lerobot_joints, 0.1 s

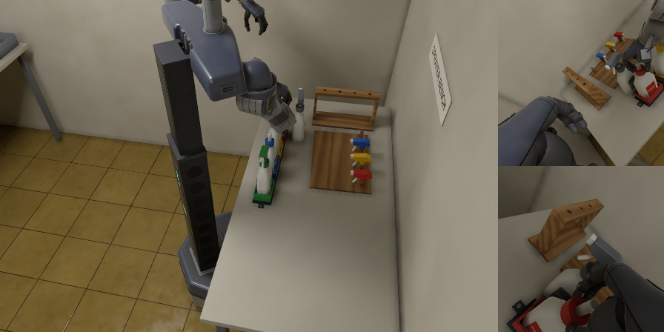R joints -43 45 -48 64 -5 -103 98, 367 193 199, 0 0 -100, 94 -33 0, 32, tips 15 23 124, 24 69 126, 7 69 125, -10 43 56, -22 42 51. L joints 96 96 -89 75 130 -80 -73, 381 499 415, 0 1 -100, -65 76 0, 49, tips 15 -15 124, 23 -78 126, 6 -79 125, -10 -40 66, -22 -40 59. Torso joints 700. Base. Camera -326 -1173 1331, 26 66 -71, 92 -39 -3
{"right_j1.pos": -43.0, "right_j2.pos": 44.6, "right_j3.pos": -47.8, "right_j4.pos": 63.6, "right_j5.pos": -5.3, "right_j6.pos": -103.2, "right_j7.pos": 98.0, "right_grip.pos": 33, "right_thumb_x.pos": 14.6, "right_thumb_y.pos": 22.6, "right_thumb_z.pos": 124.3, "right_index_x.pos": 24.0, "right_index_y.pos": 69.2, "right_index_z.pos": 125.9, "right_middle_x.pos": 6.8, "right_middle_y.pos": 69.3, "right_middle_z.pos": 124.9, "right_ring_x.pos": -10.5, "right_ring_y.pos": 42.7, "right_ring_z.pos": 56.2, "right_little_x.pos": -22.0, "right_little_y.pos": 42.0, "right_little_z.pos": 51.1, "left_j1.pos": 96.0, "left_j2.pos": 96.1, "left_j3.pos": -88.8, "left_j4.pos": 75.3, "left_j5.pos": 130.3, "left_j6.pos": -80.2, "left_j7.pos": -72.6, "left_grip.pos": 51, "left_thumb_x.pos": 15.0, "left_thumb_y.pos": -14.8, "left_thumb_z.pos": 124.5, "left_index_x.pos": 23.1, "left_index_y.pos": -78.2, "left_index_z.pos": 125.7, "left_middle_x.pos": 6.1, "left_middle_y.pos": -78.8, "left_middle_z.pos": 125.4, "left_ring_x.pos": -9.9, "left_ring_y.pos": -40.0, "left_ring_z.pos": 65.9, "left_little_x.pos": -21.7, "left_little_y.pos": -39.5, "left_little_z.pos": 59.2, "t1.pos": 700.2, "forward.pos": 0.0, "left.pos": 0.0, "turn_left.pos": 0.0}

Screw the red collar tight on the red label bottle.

{"right_j1.pos": -45.7, "right_j2.pos": 47.1, "right_j3.pos": -46.8, "right_j4.pos": 58.5, "right_j5.pos": -3.3, "right_j6.pos": -105.7, "right_j7.pos": 104.8, "right_grip.pos": 18, "right_thumb_x.pos": 16.8, "right_thumb_y.pos": 37.9, "right_thumb_z.pos": 120.7, "right_index_x.pos": 23.3, "right_index_y.pos": 60.3, "right_index_z.pos": 123.8, "right_middle_x.pos": 6.5, "right_middle_y.pos": 63.6, "right_middle_z.pos": 123.1, "right_ring_x.pos": -10.7, "right_ring_y.pos": 43.0, "right_ring_z.pos": 55.9, "right_little_x.pos": -21.5, "right_little_y.pos": 42.0, "right_little_z.pos": 51.0, "left_j1.pos": 96.0, "left_j2.pos": 95.9, "left_j3.pos": -88.9, "left_j4.pos": 75.3, "left_j5.pos": 130.2, "left_j6.pos": -80.1, "left_j7.pos": -72.7, "left_grip.pos": 51, "left_thumb_x.pos": 15.6, "left_thumb_y.pos": -14.4, "left_thumb_z.pos": 124.5, "left_index_x.pos": 23.0, "left_index_y.pos": -78.6, "left_index_z.pos": 125.7, "left_middle_x.pos": 6.4, "left_middle_y.pos": -78.0, "left_middle_z.pos": 125.4, "left_ring_x.pos": -10.0, "left_ring_y.pos": -39.9, "left_ring_z.pos": 65.8, "left_little_x.pos": -21.4, "left_little_y.pos": -39.5, "left_little_z.pos": 58.9, "t1.pos": 701.5, "forward.pos": 0.0, "left.pos": 0.0, "turn_left.pos": 0.0}
